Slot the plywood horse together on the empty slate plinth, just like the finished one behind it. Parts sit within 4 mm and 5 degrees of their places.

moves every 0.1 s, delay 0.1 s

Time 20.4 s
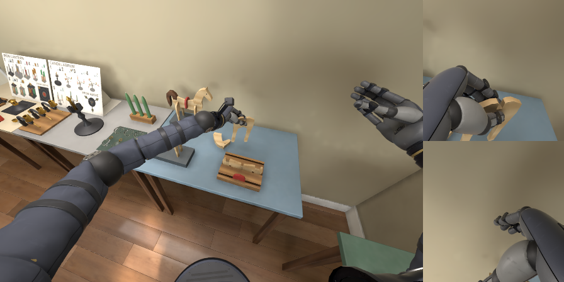C547 R586548334422485561561509579096t515488623i521606624m504606625r487607622l472604602e604619237 L531610384580560510508505400004t515461625i521442625m503443626r488441622l472430610e431586305

L447502526501480499500e484515487
L445504523501481499500e485515487
L445506519501481498500e485514487
L444508516501481498500e485513487
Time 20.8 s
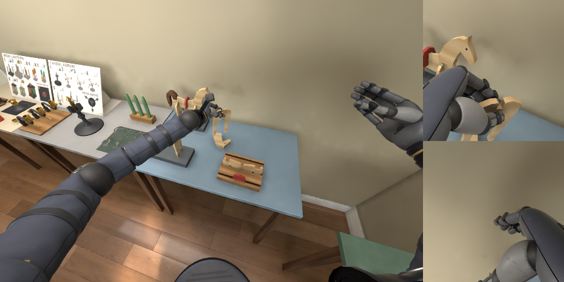C547 R586548334422485561561509579096t515488623i521606624m504606625r487607622l472604602e604619237 L507611396574558533537507407004t515461625i521442625m503443626r488441622l472430610e424592300

L443509512501481499500e485514486
L442509508500481499500e484513485
L442509503500480498500e484512484
L442509498500480498500e483512482
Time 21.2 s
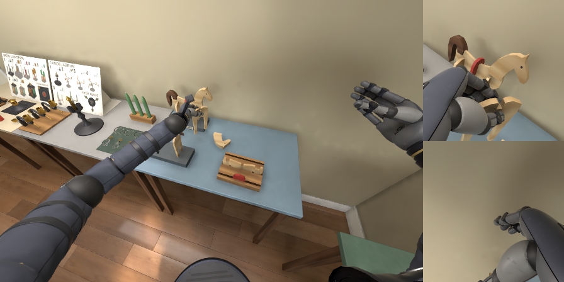C547 R586548334422485561561509579096t515488623i521606624m504606625r487607622l472604602e604619237 L482614402563557553561507421004t515461625i521442625m503443626r488441622l472430610e417597294

L442509492499481499500e483511481
L444509487499481499500e482510480
L446508482499481499500e482510479
L448509477499481499500e482510478
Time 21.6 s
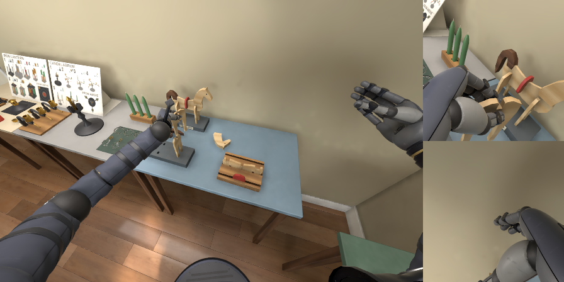C547 R586548334422485561561509579096t515488623i521606624m504606625r487607622l472604602e604619237 L457618399546556569581504442004t515461625i521442625m503443626r488441622l472430610e410602286

L453510477498483499500e484508479
L462513480498486499500e488507482
L474516486499490500500e494506487
L486518492499494500500e499506492
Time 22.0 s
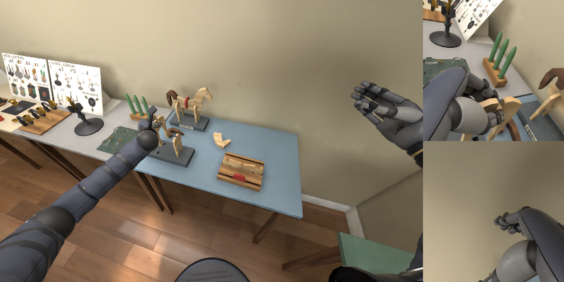C547 R586548334422485561561509579096t515488623i521606624m504606625r487607622l472604602e604619237 L436622390529557577593502464004t515461625i521442625m503443626r488441622l472430610e403606277

L495516497e501504495
L500510499
L500505500
hold
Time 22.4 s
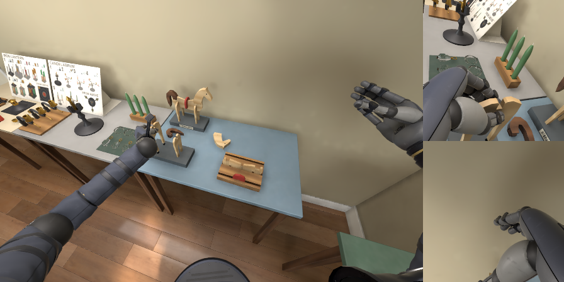C547 R586548334422485561561509579096t515488623i521606624m504606625r487607622l472604602e604619237 L432629388525557578595502469004t515461625i521442625m503443626r488441622l472430610e403607274

hold
hold
L501501500501501501500
L501503499502502502500
L501505499503503502500
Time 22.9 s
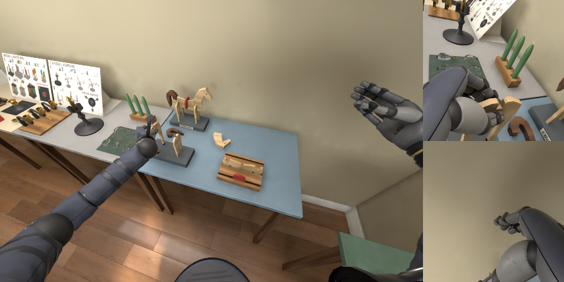C547 R586548334422485561561509579096t515488623i521606624m504606625r487607622l472604602e604619237 L432630388525557578595502468004t515461625i521442625m503443626r488441622l472430610e403608274

L500505499
L500505500
L500505500
L500505500
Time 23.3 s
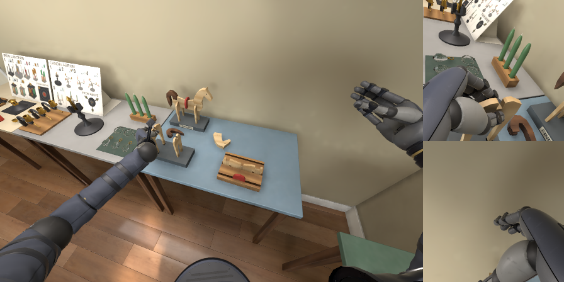C547 R586548334422485561561509579096t515488623i521606624m504606625r487607622l472604602e604619237 L432632388526555579594505466004t515461625i521442625m503443626r488441622l472430610e403609273

L500505500
L500505500
L500505499
L500505499
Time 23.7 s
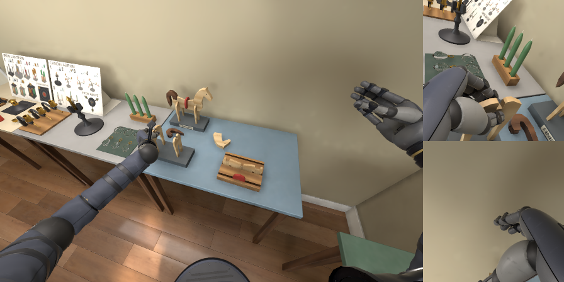C547 R586548334422485561561509579096t515488623i521606624m504606625r487607622l472604602e604619237 L432634388526555579594505466004t515461625i521442625m503443626r488441622l472430610e403609272

L500505500
L500504500
L500505500
L500505500
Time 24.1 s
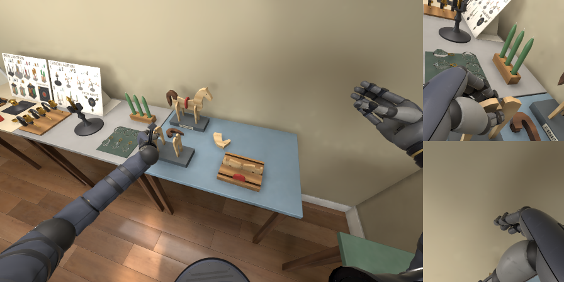C547 R586548334422485561561509579096t515488623i521606624m504606625r487607622l472604602e604619237 L432636388526555579594505466004t515461625i521442625m503443626r488441622l472430610e404610272

L500505500
L500504500
hold
hold
